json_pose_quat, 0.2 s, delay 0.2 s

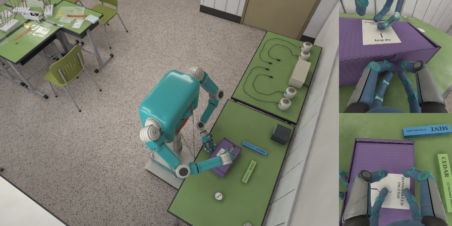R 486 31 879, 4 57 -82, 68 -62 -40, 49, tips 0 -30 124, 29 0 123, 0 33 124, -33 0 125. L 355 20 820, 80 -48 -36, -3 -64 77, 20, tips 0 17 123, 11 0 120, 0 -17 123, -17 0 123. Base. Camera 523 -735 2501, -32 44 -84, 84 54 -4
{"right": {"position": [0.486, 0.031, 0.879], "rotation": [0.273, -0.890, -0.341, -0.129], "gripper": 0.049, "thumb": [0.000, -0.030, 0.124], "index": [0.029, 0.000, 0.123], "middle": [0.000, 0.033, 0.124], "ring": [-0.033, 0.000, 0.125]}, "left": {"position": [0.355, 0.020, 0.820], "rotation": [0.388, 0.806, 0.176, 0.410], "gripper": 0.020, "thumb": [0.000, 0.017, 0.123], "index": [0.011, 0.000, 0.120], "middle": [0.000, -0.017, 0.123], "ring": [-0.017, 0.000, 0.123]}, "base": [0.000, 0.000, 0.000]}

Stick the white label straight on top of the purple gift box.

{"right": {"position": [0.455, 0.032, 0.872], "rotation": [0.274, -0.894, -0.335, -0.120], "gripper": 0.056, "middle": [0.000, 0.040, 0.126], "ring": [-0.032, 0.000, 0.125]}, "left": {"position": [0.360, 0.021, 0.820], "rotation": [0.387, 0.807, 0.176, 0.409], "index": [0.022, 0.000, 0.126]}}
